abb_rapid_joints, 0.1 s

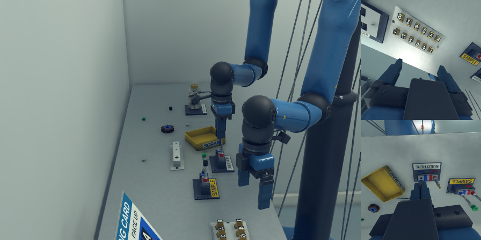R joints -40 3 106 0 -109 -131, 360 23 111, 0 0 -100, 15 99 0, 7. L joints 29 13 101 0 -114 -29, 451 420 149, 0 0 -100, 0 -100 0, 94. Torso joints 841. Base. Camera 886 1144 735, -29 -86 -42, -94 33 -2
T_ROB_R: MoveAbsJ [-40.5,3.0,106.2,0.0,-109.2,-130.7], vmax, fine, tool0;
T_ROB_R: g_MoveTo 7.0;
T_ROB_L: MoveAbsJ [28.9,12.9,100.6,0.0,-113.5,-28.9], vmax, fine, tool0;
T_ROB_L: g_MoveTo 94.0;
Set_torso [840.7];
Set_base [0.0,0.0,0.0];

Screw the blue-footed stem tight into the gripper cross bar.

T_ROB_R: MoveAbsJ [-40.8,2.9,106.2,-0.2,-108.9,-131.7], vmax, fine, tool0;
T_ROB_R: g_MoveTo 0.0;
Set_base [-0.1,0.0,0.0];
